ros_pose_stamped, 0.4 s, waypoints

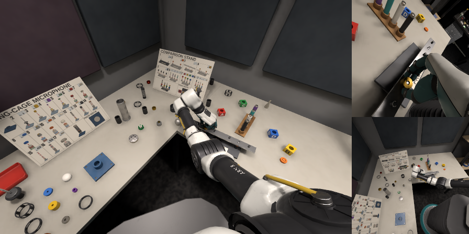R 501 -351 83, 0 0 -100, -60 -80 0, 23, tips 15 26 125, 24 65 126, 6 64 125, -10 43 56, -22 42 51. Base. Head -18 48. Camera 70 -28 736, 63 -21 -75, -31 -95 0
pose: {position: {x: 0.5010, y: -0.3513, z: 0.0834}, orientation: {x: -0.948, y: 0.317, z: -0.001, w: 0.001}}
gripper: {position: 0.0230}
thumb: {thumb_x: 0.0148, thumb_y: 0.0264, thumb_z: 0.1249}
index: {index_x: 0.0243, index_y: 0.0646, index_z: 0.1260}
middle: {middle_x: 0.0061, middle_y: 0.0643, middle_z: 0.1248}
ring: {ring_x: -0.0100, ring_y: 0.0425, ring_z: 0.0561}
little: {little_x: -0.0220, little_y: 0.0420, little_z: 0.0506}
base: {forward: 0.0000, left: 0.0000, turn_left: 0.000}
head: {pan: -0.315, tilt: 0.839}

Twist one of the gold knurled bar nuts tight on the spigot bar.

pose: {position: {x: 0.5006, y: -0.3512, z: 0.0866}, orientation: {x: -1.000, y: -0.005, z: 0.000, w: 0.003}}
gripper: {position: 0.0364}
thumb: {thumb_x: 0.0148, thumb_y: 0.0196, thumb_z: 0.1238}
index: {index_x: 0.0243, index_y: 0.0726, index_z: 0.1260}
middle: {middle_x: 0.0061, middle_y: 0.0713, middle_z: 0.1248}
ring: {ring_x: -0.0099, ring_y: 0.0407, ring_z: 0.0602}
little: {little_x: -0.0211, little_y: 0.0389, little_z: 0.0547}
base: {forward: 0.0000, left: 0.0001, turn_left: 0.000}
